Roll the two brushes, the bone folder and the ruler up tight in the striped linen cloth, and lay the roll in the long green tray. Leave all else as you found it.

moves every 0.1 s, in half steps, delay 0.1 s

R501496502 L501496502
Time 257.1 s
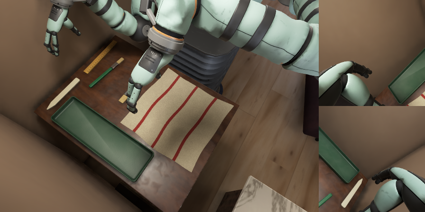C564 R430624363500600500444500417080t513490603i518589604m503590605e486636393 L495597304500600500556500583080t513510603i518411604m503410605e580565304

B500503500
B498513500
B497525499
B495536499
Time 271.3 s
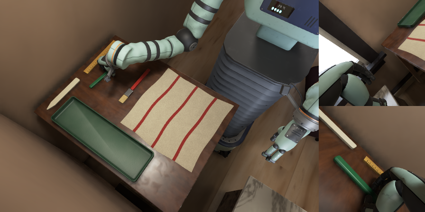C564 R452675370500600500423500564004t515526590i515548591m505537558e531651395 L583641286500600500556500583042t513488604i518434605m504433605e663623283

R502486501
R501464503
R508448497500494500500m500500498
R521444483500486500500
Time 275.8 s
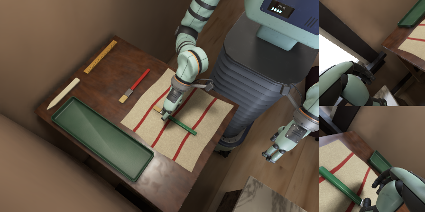C564 R512661322500600499429500430015t514520591i514559591m505536562e533654403 L583641285500600500556500583042t513488604i518434605m504433605e663623283

R454500542502556501500e501500503
R451502543500558500500e496498503
R451504543500558500500e496498498
R451502543502558501500e503500493
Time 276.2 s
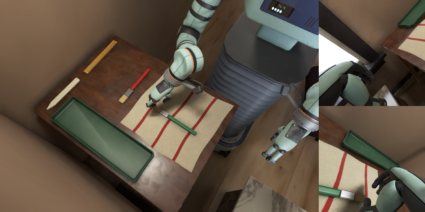C564 R502662331501600499406501467015t514520591i514559591m505536562e533654404 L583641285500600500556500583042t513488604i518434605m504433605e663623283

R451502543502558501500e517504483
R451502543501558503500e526504477
R453502544501558503500e526502472
R453502544502558501500e519498469
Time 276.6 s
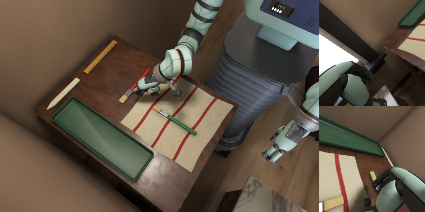C564 R491663340500600499401500510015t514520591i514559591m505536562e538655399 L583641285500600500556500583042t513488604i518434605m504433605e663623283

R451502543502558501500e517494464
R454502542501554503500e514492460
R457502540501550503500e508490464
R469502529502538501500e500490471
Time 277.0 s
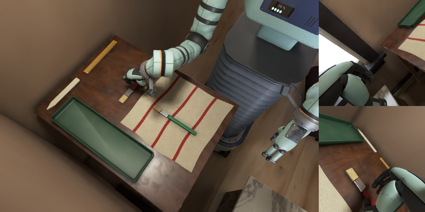C564 R480664349500600500413500549015t514520591i514559591m505536562e541653391 L583641285500600500556500583042t513488604i518434605m504433605e663623283

R487500514500518500500e497494488
hold
hold
R501512503
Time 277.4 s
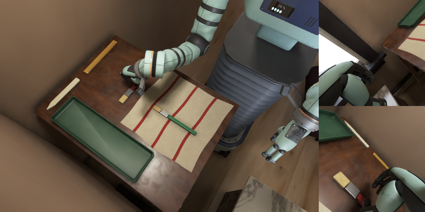C564 R479664351500600500417501556015t514520591i514559591m505536562e541653390 L583641285500600500556500583042t513488604i518434605m504433605e663623283

R502528505500498500500
R502532505
R500530504499498502500
R500526504
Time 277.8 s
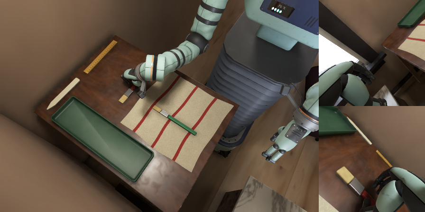C564 R479672352500600500417500555015t514520591i514559591m505536562e541654395 L583641285500600500556500583042t513488604i518434605m504433605e663623283

R501520503
R502510501
hold
R501498503
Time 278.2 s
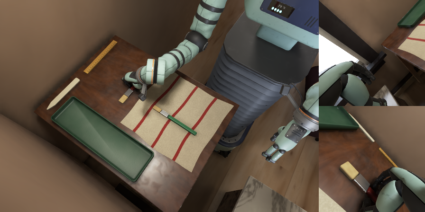C564 R479675352500600500417500555015t514520591i514559591m505536562e541655396 L583641285500600500556500583042t513488604i518434605m504433605e663623283

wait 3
Ri500500501
R499498502
hold
Ri500500501
hold
hold
Rt500505500i500495500
hold
Ri501495500
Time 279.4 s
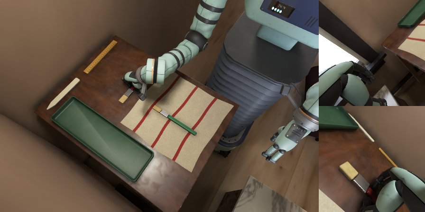C564 R479675352500600500417500555010t514523591i514555591m505536562e541655396 L583641285500600500556500583042t513488604i518434605m504433605e663623283

R502496501i500495500
Rt500502500i500495500
Ri500495500
R499498502t500503500i501495500
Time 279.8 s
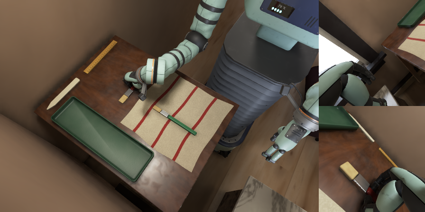C564 R479675352500600500417500555005t514526591i515550592m505536562e541655396 L583641285500600500556500583042t513488604i518434605m504433605e663623283

Rt500500499i500499499
R501500503t500502498i500497498m500500499
Rt501505497i501495497m500500497
Ri501496498
Rt501506498i501494498m500500497
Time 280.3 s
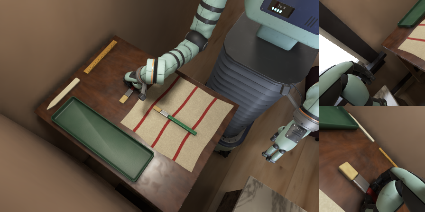C564 R479675352500600500417500555004t515526590i515549591m505537560e541655396 L583641285500600500556500583042t513488604i518434605m504433605e663623283

Rm500500497
hold
Rm500500497
R500500500
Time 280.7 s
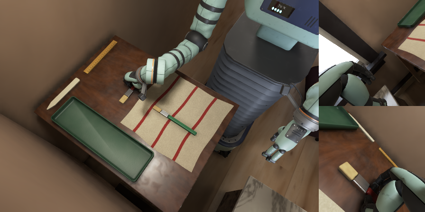C564 R479675352500600500417500555004t515526590i515549591m505537556e541655396 L583641285500600500556500583042t513488604i518434605m504433605e663623283

hold
Rm500500498
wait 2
R501478503
R502458501m500501499
R509450495500496500500
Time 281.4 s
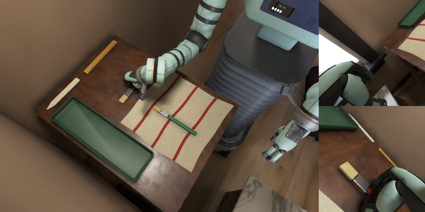C564 R479672352500600499417500555004t515526590i515548592m506537554e542654394 L583641285500600500556500583042t513488604i518434605m504433605e663623283

R518450491502488501500
R527464484500474504500
R535480477499460506500e492510536
R540490475499452506500
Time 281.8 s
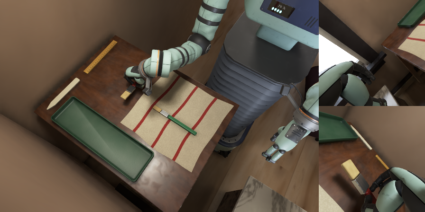C564 R483663348498600499409498542004t515526590i515548592m505538553e542655395 L583641285500600500556500583042t513488604i518434605m504433605e663623283

R544496472499450506500
R547500469497452505500
R547500469497452505500
R547498471497452505500e464496545
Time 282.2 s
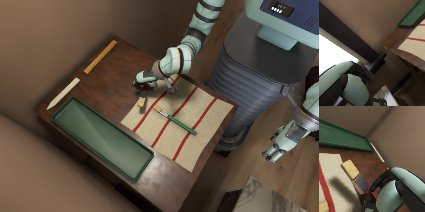C564 R493663342493600497400493506004t515526590i515548592m505538553e539656406 L583641285500600500556500583042t513488604i518434605m504433605e663623283

R547498471497450505500
R545498470497450505500
R545498470497452505500
R547498471497452505500
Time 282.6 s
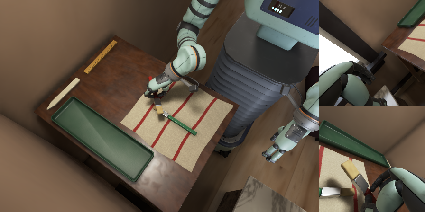C564 R503663334489599493406487470004t515526590i515548592m505538553e530654413 L583641286500600500556500583042t513488604i518434605m504433605e663623283

R547498469497450505500e446478521
R547498471499450506500e442474515
R544500472499452506500e447472509
R541504473497452505500
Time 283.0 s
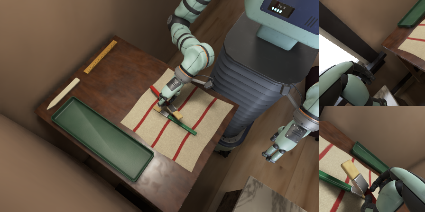C564 R514663327487598487427482434004t515526590i515548592m505538553e520649417 L583641285500600500556500583042t513488604i518434605m504433605e663623283

R536508475497454505500
R525522485498470504500
R513534491498488499500
R506532496
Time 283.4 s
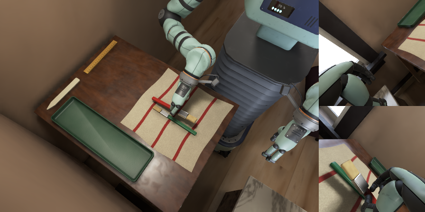C564 R520667323487598483444479420004t515526590i515548592m505538553e514646418 L583641285500600500556500583042t513488604i518434605m504433605e663623283

R503522499
R502510501
hold
hold
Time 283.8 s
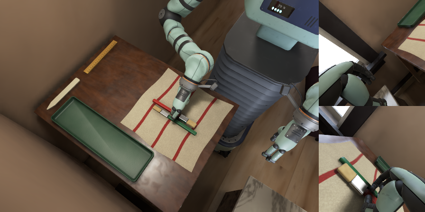C564 R520672322488598483444479420004t515526590i515548592m505538553e515646419 L583641285500600500556500583042t513488604i518434605m504433605e663623283

hold
Rt500503499i500497498
Rt500501500i500499500
Rt500499500i500501500
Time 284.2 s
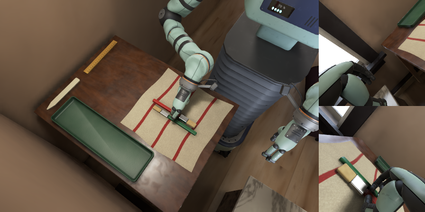C564 R520672322488598483444479420004t515526591i515548592m505538553e515646419 L583641285500600500556500583042t513488604i518434605m504433605e663623283

Rt500498500i500502500
Rt500497500i500503500
Rt500496500i500504500
Rt499492501i499510500m500499504
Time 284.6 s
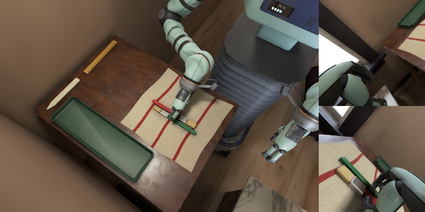C564 R520672322488598483444479420009t515523591i515551592m505538553e515646419 L583641285500600500556500583042t513488604i518434605m504433605e663623283

Rt498488501i498514499m500500505
Rt498488503i497517501m500500505
Rt499485508i498518508m500500505
Rt499485512i499517514m500500504
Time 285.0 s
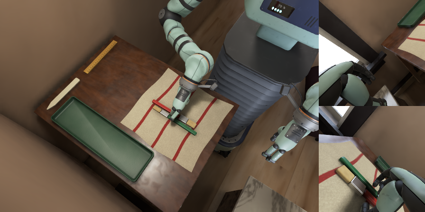C564 R520672322488598483444479420032t513509595i512570595m505537559e515646419 L583641285500600500556500583042t513488604i518434605m504433605e663623283

Rt502489510m500500504
Rt500489506
Rt501485502
R499504502t502482500
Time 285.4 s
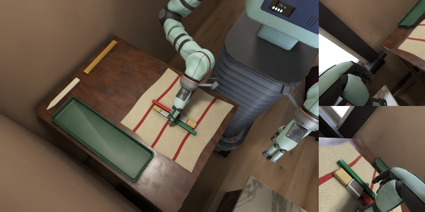C564 R520669322489598483444480420036t513510605i512582606m505537562e514646418 L583641286500600500556500583042t513488604i518434605m504433605e663623283

R498484504t501481498e495498497
R490466513499506502500t501482496e496498500
R474452528498518499500t499495498e503502508
R457462546499530497500t499503500e512506521
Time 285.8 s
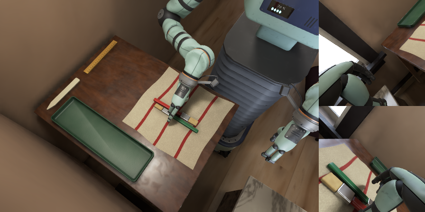C564 R516662326489598484437481425055t514492604i512581606m505537562e514646419 L583641285500600500556500583042t513488604i518434605m504433605e663623283

R437482559500540496500t499505501e519508531
R428496566503548495500e522510534
R424502568503550495500e523510531
R423502570503550495500t500501500e523510526
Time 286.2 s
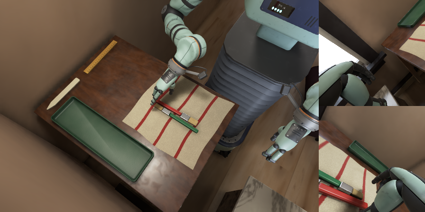C564 R502662339489599489416485447050t513496604i512581606m505537563e519648426 L583641286500600500556500583042t513488604i518434605m504433605e663623283

R423502570503550495500e522510519
R423502570503550495500e521510512
R423502570503548495500e520510505
R424502568503548495500e517510497
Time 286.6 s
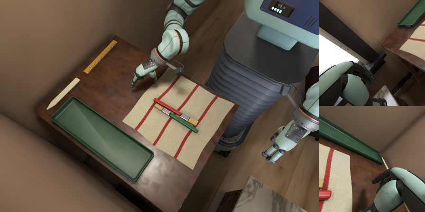C564 R485663354491599493402490481050t513497604i512581606m505537563e523650430 L583641286500600500556500583042t513488604i518434605m504433605e663623283

R423502570503550495500e511508490
R423502570503550493500e505504485
R423502570503550493500e499502479
R426502569503550495500e494500475
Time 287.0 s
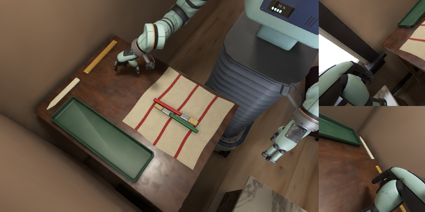C564 R468664369496600498402496518050t513497604i512581606m505537563e524651427 L583641286500600500556500583042t513488604i518434605m504433605e663623283

R426500569503548495500e486498474
R432500561503544495500e479494475
R446500550502536496500
R464498534501524498500
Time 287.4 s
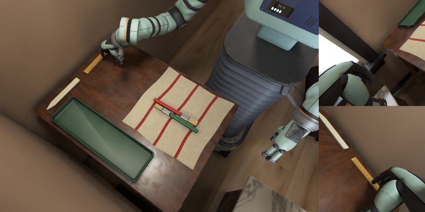C564 R453665382500600499412500548050t513497604i512581606m505537563e521650422 L583641286500600500556500583042t513488604i518434605m504433605e663623283

R485496517
R498496504
hold
hold
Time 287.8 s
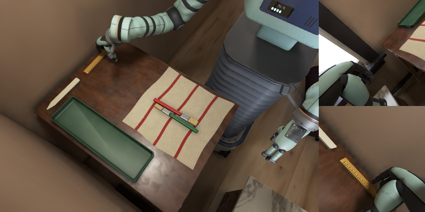C564 R451665384500600500415500552050t513497604i512581606m505537563e520649421 L583641286500600500556500583042t513488604i518434605m504433605e663623283

hold
R502510501
R501522503
R501524503
R501520503
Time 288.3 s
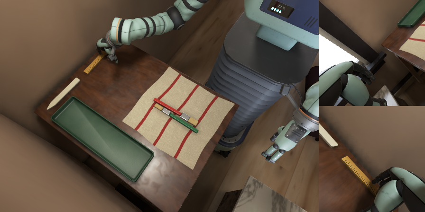C564 R451668384500600500415500552050t513497604i512581606m505537563e520649423 L583641286500600500556500583042t513488604i518434605m504433605e663623283

R502510501
Ri501500499
R508502497
R514502493
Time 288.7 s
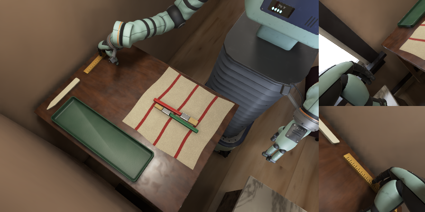C564 R451670384500600500415500552050t513497604i512583605m505537563e521650424 L583641286500600500556500583042t513488604i518434605m504433605e663623283

R518500491
R521498488i501495501
R521498488e507504494
R520500490i500494502e506502496
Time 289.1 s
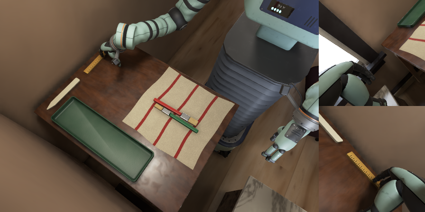C564 R456670382500600500415500552051t513497604i513583604m505537563e523651422 L583641286500600500556500583042t513488604i518434605m504433605e663623283

R520500490
R518494491i500500501
R511484494i500501500
R504476500
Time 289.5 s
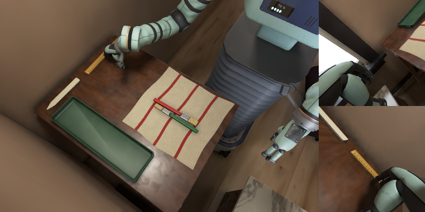C564 R459670380500600500415500552049t513497604i513580606m505537563e525652420 L583641286500600500556500583042t513488604i518434605m504433605e663623283

R502484501i500501499
R502492501
hold
hold
